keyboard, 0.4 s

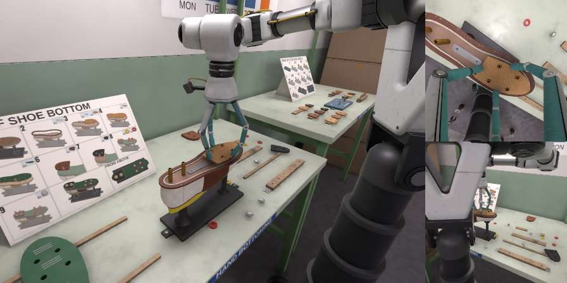R 31 298 535, 3 100 0, 63 -1 78, 67, tips 0 -37 199, 37 20 200, -36 20 200. Base. Camera 482, 2 45 89, 100 -5 0

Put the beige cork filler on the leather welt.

> f9 x15
